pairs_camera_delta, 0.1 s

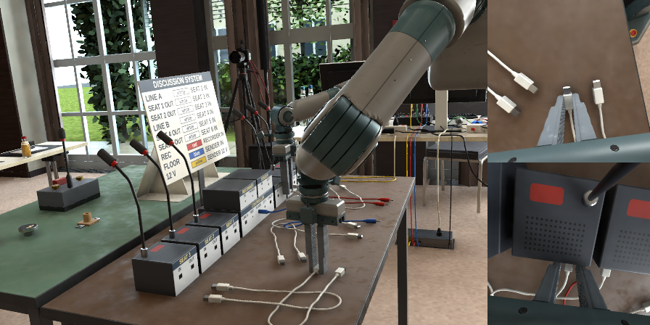R 154 94 1726, 8 97 21, 41 -23 89, 26. L 176 247 1171, 8 97 21, 82 5 -56, 14. Base. Camera 516, -8 -97 -21

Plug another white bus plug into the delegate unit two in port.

R: position x=+5 y=-25 z=-3 rotation rx=-0.3 ry=+0.0 rz=+0.3 grip=+8 | L: position x=-3 y=-26 z=-6 rotation rx=+0.0 ry=-0.5 rz=-0.2 grip=-14 | base forward=+0 left=+0 turn_left=+0.0
